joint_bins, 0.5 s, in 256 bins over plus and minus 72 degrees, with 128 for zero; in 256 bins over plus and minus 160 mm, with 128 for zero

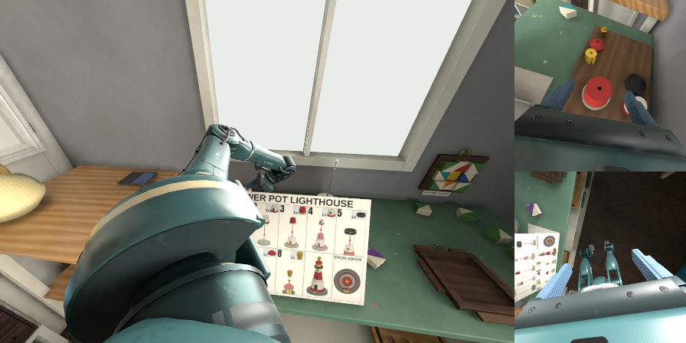R joints 112 28 -72 93 -67 115 -106, 403 -105 442, 0 0 -100, 0 -100 0, 110. L joints 96 73 -129 73 -100 102 154, 272 628 115, -68 32 -66, 42 91 1, 90. Torso joints 429. Base. Head 65 31. Camera 67 82 580, 36 78 -52, 91 -42 0

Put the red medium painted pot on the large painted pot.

128 128 128 128 128 128 128 255 124 128 130 125 129 126 128 203 129 128 128 128 128 128
